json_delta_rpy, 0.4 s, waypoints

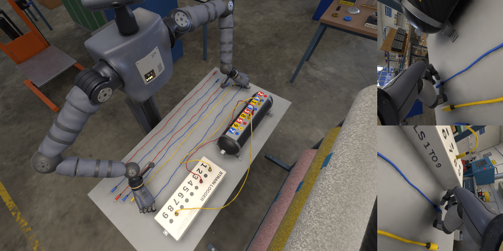R 354 -426 8, -1 -43 -90, 100 -6 2, 11, tips 17 28 107, 18 65 108, 6 44 74, -10 40 66, -22 40 59. L 327 514 4, -7 42 -91, -98 -19 -1, 10, tips 18 -29 107, 18 -65 108, 7 -44 74, -10 -40 65, -21 -39 59. Base. Camera 661 -359 978, -38 37 -85, 78 63 -8

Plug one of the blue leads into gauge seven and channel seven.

{"right": {"position": {"x": 0.1, "y": 1.3, "z": -12.0}, "thumb": {"thumb_x": -0.4, "thumb_y": -0.1, "thumb_z": 0.5}, "index": {"index_x": 0.2, "index_y": -0.1, "index_z": -0.2}, "middle": {"middle_x": 0.0, "middle_y": 0.1, "middle_z": -0.3}, "ring": {"ring_x": 0.0, "ring_y": 0.0, "ring_z": 0.2}, "little": {"little_x": 0.1, "little_y": 0.0, "little_z": 0.1}}, "left": {"position": {"x": -5.7, "y": -0.7, "z": -5.9}, "thumb": {"thumb_x": -0.4, "thumb_y": -0.3, "thumb_z": -0.2}, "index": {"index_x": -0.4, "index_y": -0.1, "index_z": 0.0}, "middle": {"middle_x": 0.0, "middle_y": 0.0, "middle_z": 0.2}, "ring": {"ring_x": 0.0, "ring_y": 0.0, "ring_z": 1.3}, "little": {"little_x": 0.2, "little_y": 0.3, "little_z": -0.1}}}
